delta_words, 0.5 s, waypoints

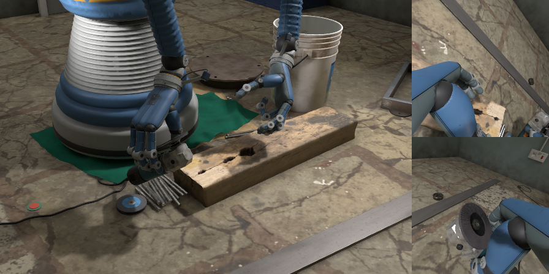R -110 776 1234, 19 97 -18, -65 -2 -76, 54, tips 25 37 198, 37 115 199, 8 118 200, -22 115 193. L 175 732 1492, -80 31 -52, -56 -68 47, 116, tips 26 -3 198, 42 -146 200, 11 -146 200, -18 -64 106. Camera 976, 1 49 87, 100 -1 0

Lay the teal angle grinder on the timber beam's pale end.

R right 87 up 2 away 85 cw 3 tipright 1 close 15t506531492i500481496m500489496r500498500 L right 0 tipaway 0 open 1t500501500i500499500m500499500r500500499
